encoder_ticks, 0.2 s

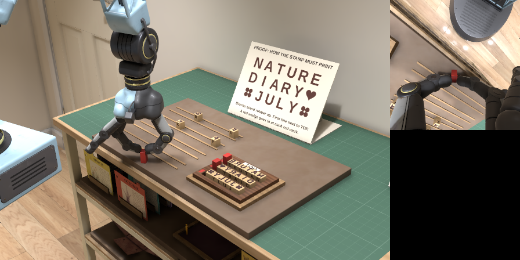R joints 29 26 15 141 -18 15 -109, 445 -101 50, -1 3 -100, -36 93 3, 9, tips 0 -19 158, 30 124 157, 0 13 160, -30 120 161. Torso joints 541. Camera -443 -854 695, 74 49 -46, 53 -84 -5
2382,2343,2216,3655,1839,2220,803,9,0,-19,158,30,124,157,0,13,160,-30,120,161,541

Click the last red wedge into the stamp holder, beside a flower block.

2381,2343,2216,3655,1839,2220,804,4,0,-19,157,30,123,158,0,11,159,-30,124,157,541
